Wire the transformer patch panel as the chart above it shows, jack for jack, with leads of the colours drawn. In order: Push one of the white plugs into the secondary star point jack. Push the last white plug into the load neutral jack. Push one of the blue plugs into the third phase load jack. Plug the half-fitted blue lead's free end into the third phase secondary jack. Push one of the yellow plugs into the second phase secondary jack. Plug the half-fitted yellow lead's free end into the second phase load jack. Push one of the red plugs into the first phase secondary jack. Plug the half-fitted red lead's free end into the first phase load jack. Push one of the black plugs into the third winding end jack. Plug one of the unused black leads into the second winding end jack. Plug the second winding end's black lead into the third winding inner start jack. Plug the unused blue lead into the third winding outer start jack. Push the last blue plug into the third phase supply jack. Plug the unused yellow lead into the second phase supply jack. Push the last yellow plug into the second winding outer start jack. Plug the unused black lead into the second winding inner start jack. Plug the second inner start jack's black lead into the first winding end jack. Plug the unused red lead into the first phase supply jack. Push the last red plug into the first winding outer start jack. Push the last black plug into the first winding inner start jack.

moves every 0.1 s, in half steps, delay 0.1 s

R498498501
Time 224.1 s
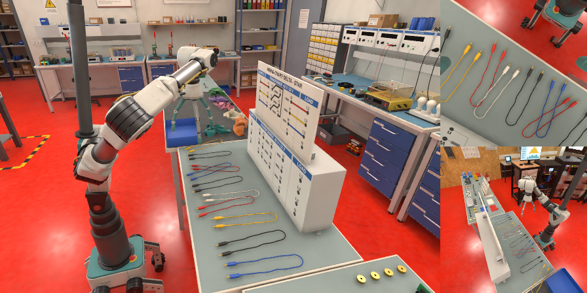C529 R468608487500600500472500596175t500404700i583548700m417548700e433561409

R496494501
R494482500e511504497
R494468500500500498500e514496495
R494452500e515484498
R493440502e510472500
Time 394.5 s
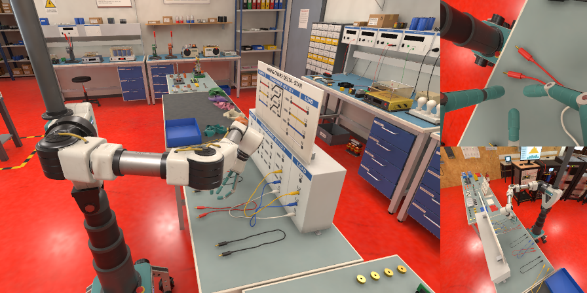C529 R489673465450586493585550513028t500480700i518511699m483510700e483590392

R456548536497500512500
R448558543497502514500
R446564544497502514500e494544548
R446564542499502512500
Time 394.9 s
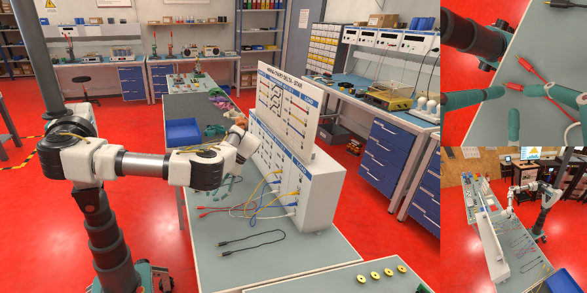C529 R484679470445583492582555512028t500480700i518511699m483510700e482595397

R452562533500502510500
R456560526500502508500
R468556515
R476552506500500502500
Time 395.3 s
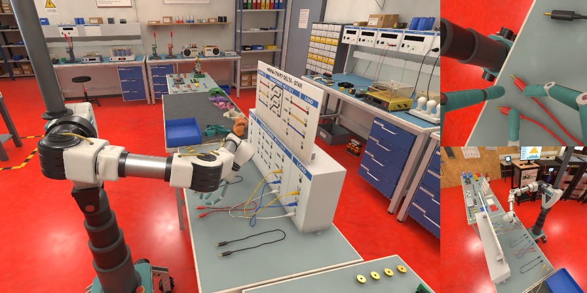C529 R476690476440579492579561511028t500480700i518511699m483510700e481602403

R485544502
R490536500
R494528500
R494524500
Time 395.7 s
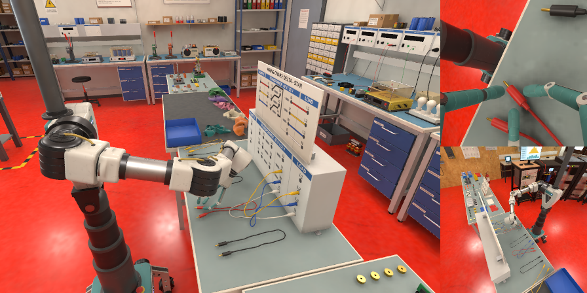C529 R473698477439579492578562511028t500480700i518511699m483510700e480607405

hold
hold
Ri500502501
hold
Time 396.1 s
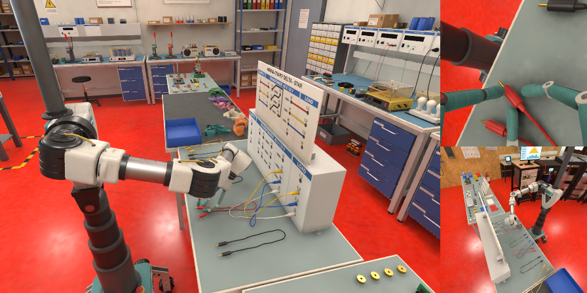C529 R472700477439579492578561511026t500480700i517508699m483508699e479609405

Ri501503501m499503501
Ri501504501m499504501
Ri474487490m526487490
Ri474487489m526487489
Rm520490491
Ri482499493m518499493
Ri482500494m518500494
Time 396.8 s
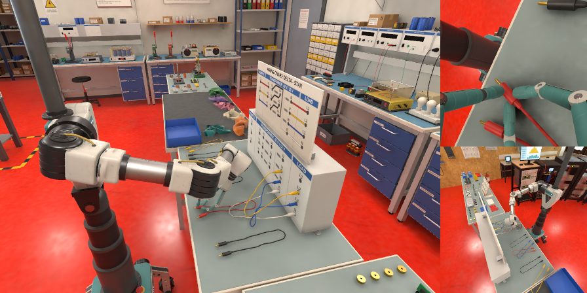C529 R472701476439579492578562511015t500479700i510499696m490499696e479609405

Rt500499500m518500494
Rt500501500
hold
Rt500501500
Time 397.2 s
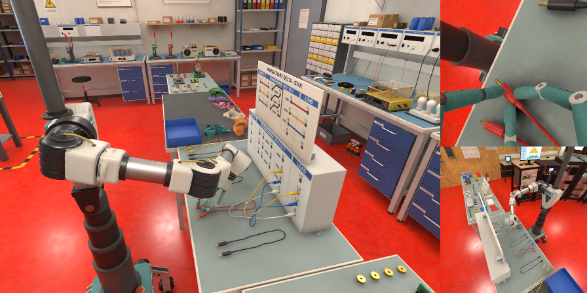C529 R472701476439579492578561511015t500479700i510501696m490501696e479609405

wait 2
R500478500502498499500
R504456501506494493500e509470488
R514430503512486484500e513448472
R525414506519478474500e514432460
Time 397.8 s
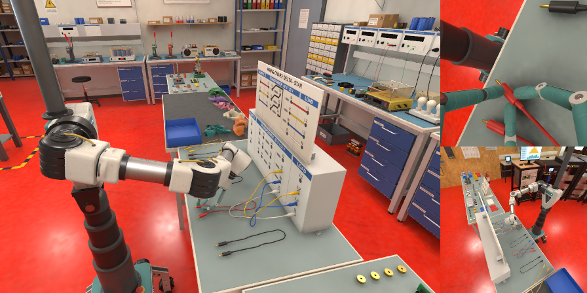C529 R473699476440579492579561512015t500480700i510501696m490501696e480608404

R539402508529464458500
R553394509534448445500
R563392512536434431500
R569396511533422424500
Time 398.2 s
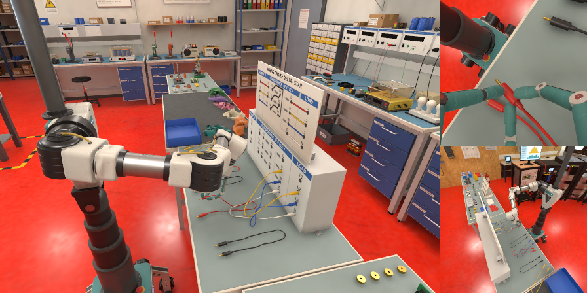C529 R480685478459591495585541534015t500480700i510501696m490501696e482595397

R573404514528412422500e499426448
R573412514518402426500e497436462
R570420515507396432500e496442474
R569430513495392437500e495452478
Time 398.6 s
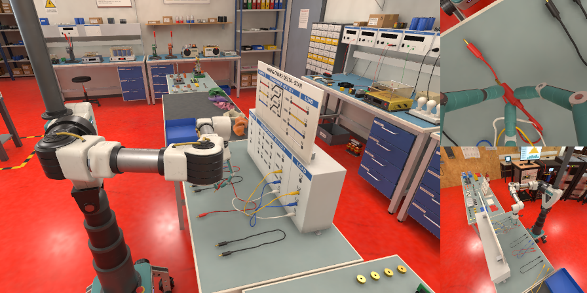C529 R495670480501600502566497575015t500480700i510501696m490501696e482583388

R565438514485390445500e495458486
R563444512476388449500
R561452511466388454500e495454495
R561454511461388457500e494452500
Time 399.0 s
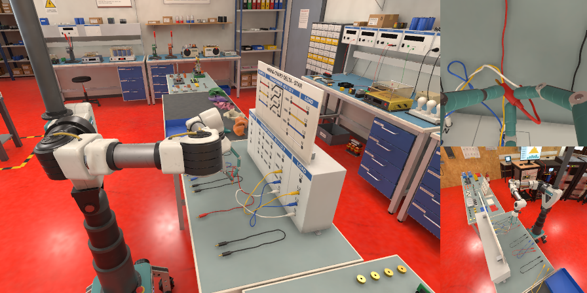C529 R508659482531595508507489599015t500480700i510501696m490501696e482575386

R559458511454390462500
R557464512449390465500
R559468513445392466500
R563470514440392467500e493456513
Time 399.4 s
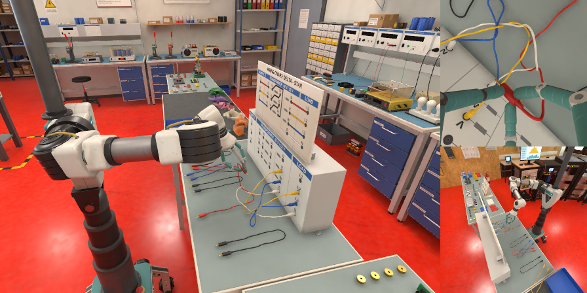C529 R520652484546588511448517584015t500480700i510501696m490501696e481567387

R569472513438396466500e492454516
R575474515438402466500
R579482515444414469500
R578488517452428476500
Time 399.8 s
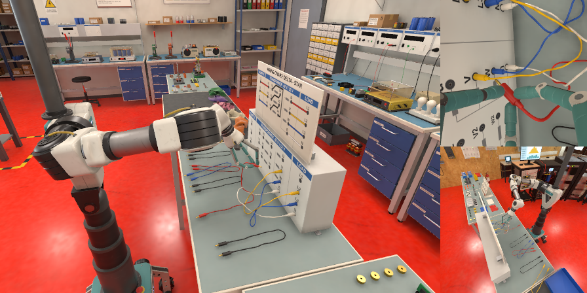C529 R532647486555582512419550531015t500480700i510501696m490501696e480560390

R574494516463448483500
R566500515474464487500
R556504514484478492500
R547508512491486494500
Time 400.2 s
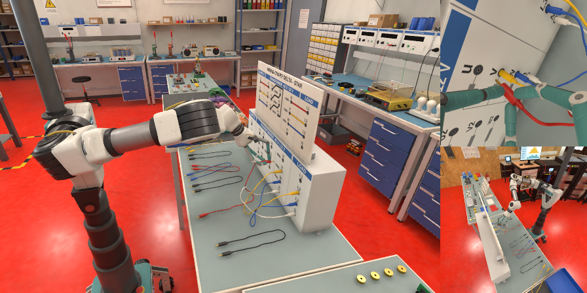C529 R545646488560579513422561490015t500480700i510501696m490501696e479558395

R531506508
hold
hold
hold
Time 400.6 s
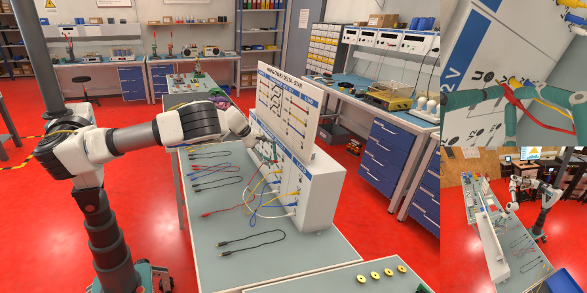C529 R551647490561578514424563483015t500480700i510501696m490501696e480560397

hold
R501494502500492500500
R506492501500486500500
R508492502500486500500
